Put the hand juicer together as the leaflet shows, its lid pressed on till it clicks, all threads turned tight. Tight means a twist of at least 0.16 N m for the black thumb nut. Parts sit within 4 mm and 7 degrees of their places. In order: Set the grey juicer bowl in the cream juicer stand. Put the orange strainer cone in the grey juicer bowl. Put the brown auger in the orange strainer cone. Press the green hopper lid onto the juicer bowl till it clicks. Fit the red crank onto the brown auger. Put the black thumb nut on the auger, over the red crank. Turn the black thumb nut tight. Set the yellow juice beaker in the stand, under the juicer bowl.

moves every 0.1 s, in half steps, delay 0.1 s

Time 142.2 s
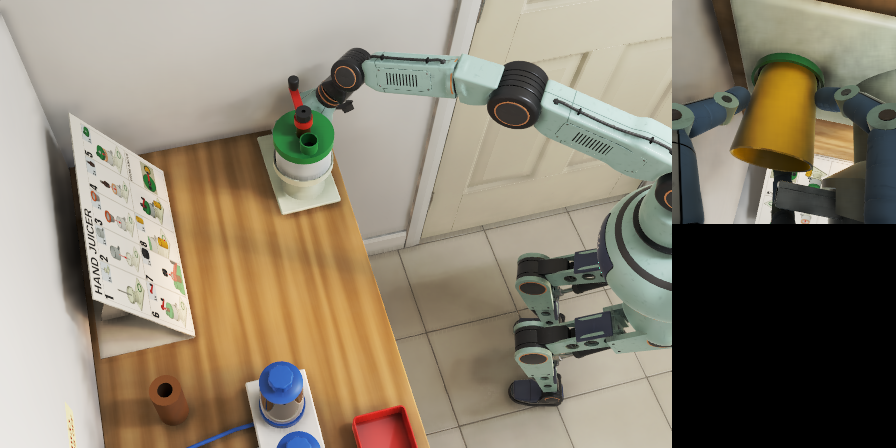C560 R487878530448585495496491400061t500460646i533519646m467517646e599806503

R502490499500498506500t500493500m492506500
R507480501498498512500
R512474504499500513500
R512474504499500513500
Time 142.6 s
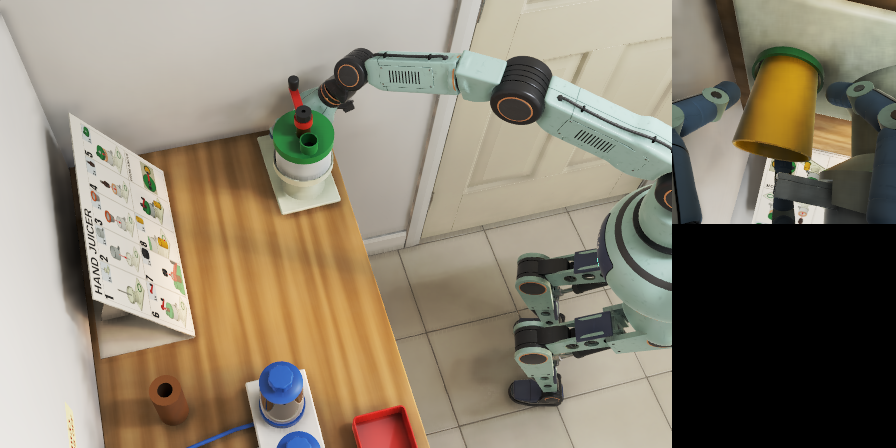C560 R488876530443582494497491400079t500452646i541524646m459523646e602797503

R512474502499500513500
R512472504498500512500
R517472506497502510500
R524474505498506505500
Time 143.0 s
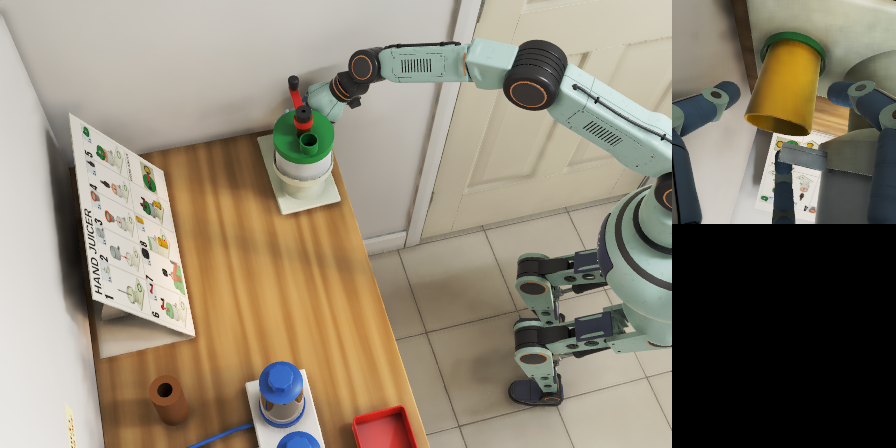C560 R490870530436577493498490401080t500452646i541524646m458523646e605790503

R531474507498510501500
R539472510496514495500
R548464511494518491500
R553456509497520486500
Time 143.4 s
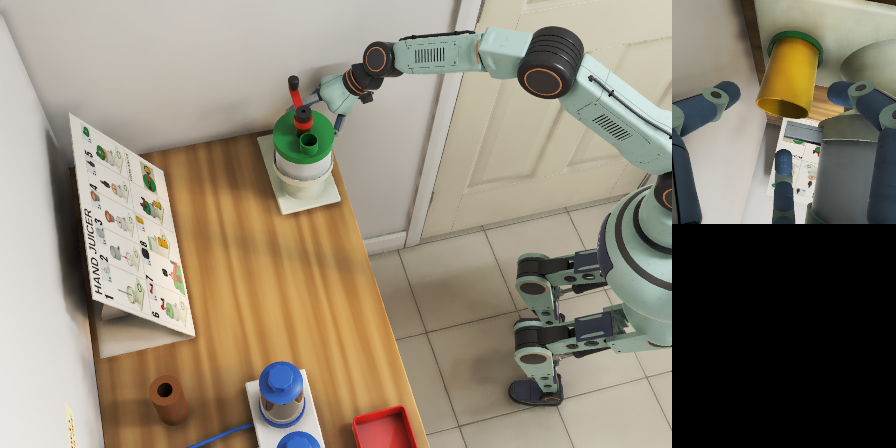C560 R498863533435576497489487401080t500452646i541524646m458523646e611776501

R558448505499520481500
R564442502497522477500
R570442498499518481500
R574450490500512485500
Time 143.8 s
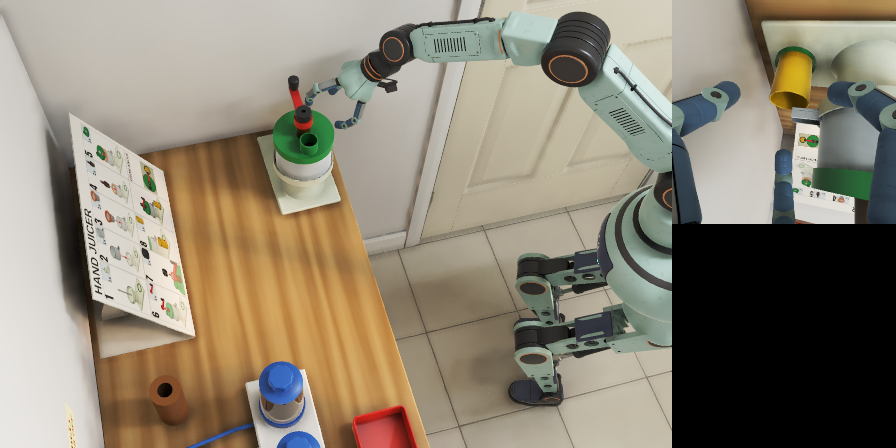C560 R512852534446584505472488405080t500452646i541524646m458523646e620763497

R575458483501506491500
R567466479
R555474482
R540482488
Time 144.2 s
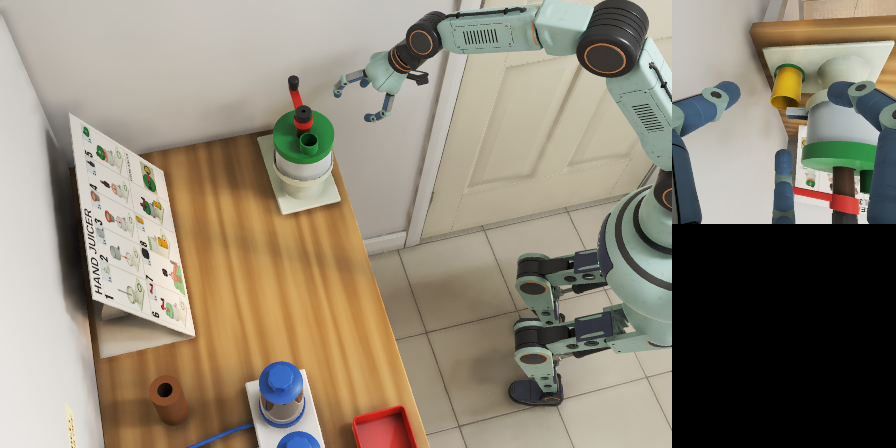C560 R527843530449586508468489406080t500452646i541524646m458523646e631752492

R521492494
hold
R500500500
hold
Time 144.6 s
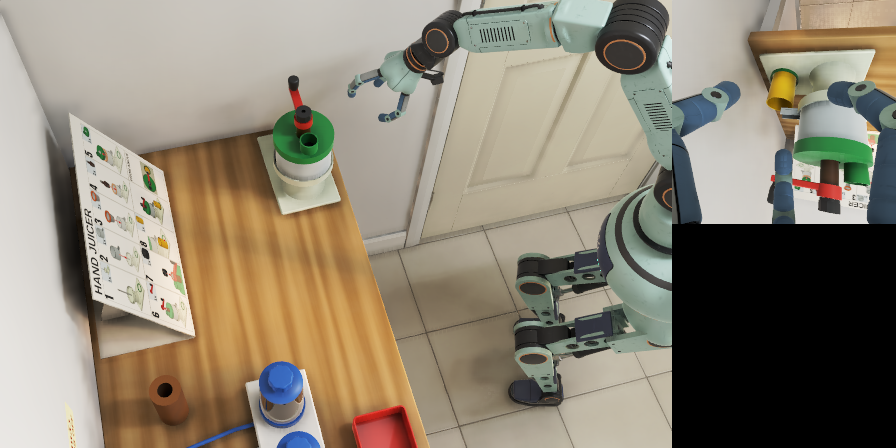C560 R531842529450586507468489406080t500452646i541524646m458523646e633750491

hold
hold
hold
hold
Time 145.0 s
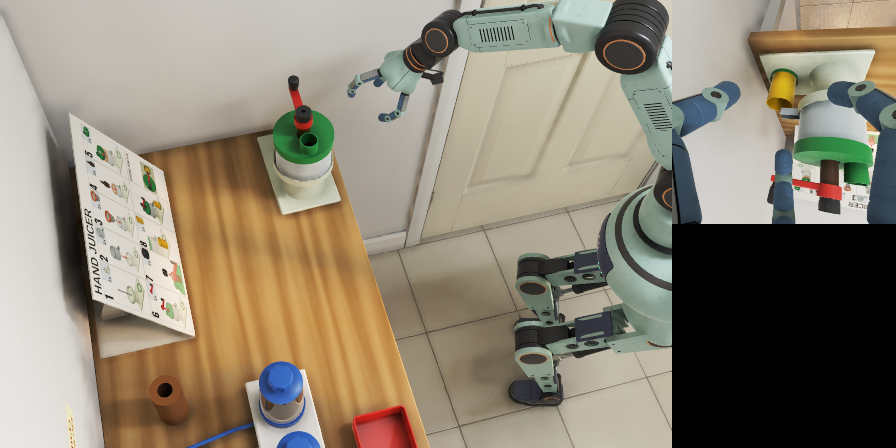C560 R531842529450586507468489406080t500452646i541524646m458523646e633750491

hold
hold
hold
hold
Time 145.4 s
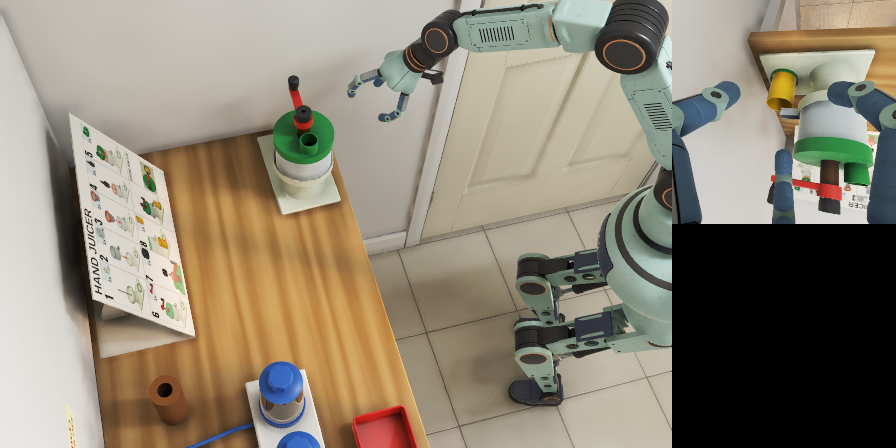C560 R531842529450586507468489406080t500452646i541524646m458523646e633750491

done
